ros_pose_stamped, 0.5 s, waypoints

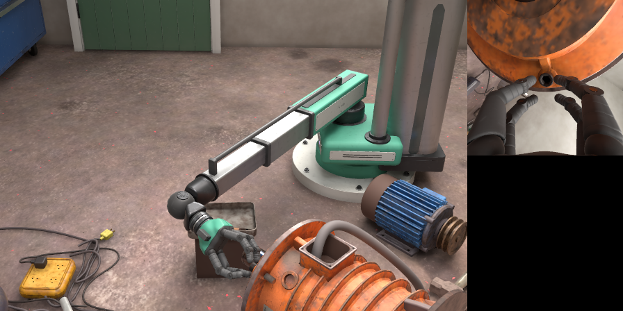R 385 919 292, -72 67 -21, -51 -30 80, 27, tips 19 -21 146, 18 22 146, -18 24 147, -18 -21 146. Camera 349 1907 1184, 6 -86 -51, -100 -6 -1
pose: {position: {x: 0.3854, y: 0.9188, z: 0.2917}, orientation: {x: 0.509, y: -0.588, z: -0.626, w: 0.067}}
gripper: {position: 0.0272}
thumb: {thumb_x: 0.0187, thumb_y: -0.0212, thumb_z: 0.1460}
index: {index_x: 0.0184, index_y: 0.0220, index_z: 0.1461}
middle: {middle_x: -0.0184, middle_y: 0.0239, middle_z: 0.1472}
ring: {ring_x: -0.0184, ring_y: -0.0205, ring_z: 0.1458}

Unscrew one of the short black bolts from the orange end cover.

pose: {position: {x: 0.3861, y: 0.9232, z: 0.2862}, orientation: {x: 0.403, y: -0.672, z: -0.597, w: 0.171}}
gripper: {position: 0.0287}
thumb: {thumb_x: 0.0187, thumb_y: -0.0222, thumb_z: 0.1470}
index: {index_x: 0.0184, index_y: 0.0222, index_z: 0.1461}
middle: {middle_x: -0.0184, middle_y: 0.0220, middle_z: 0.1467}
ring: {ring_x: -0.0184, ring_y: -0.0210, ring_z: 0.1463}
